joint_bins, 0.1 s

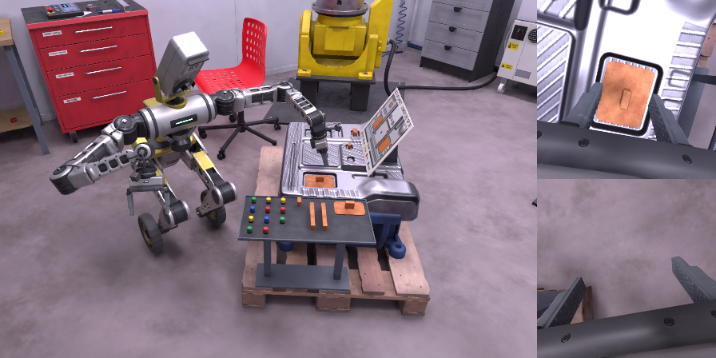R joints 64 64 -53 135 64 -109 89, 388 -283 613, 39 -23 -89, -50 -87 0, 110. L joints 75 84 -76 99 73 -82 66, 419 511 551, 18 22 -96, 77 -64 0, 59. Torso joints 12. Base. Camera 1522 -571 1505, -67 47 -57, 58 82 -1

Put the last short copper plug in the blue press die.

127 128 129 128 128 128 128 255 140 118 116 129 129 124 139 138 128 128 128 128
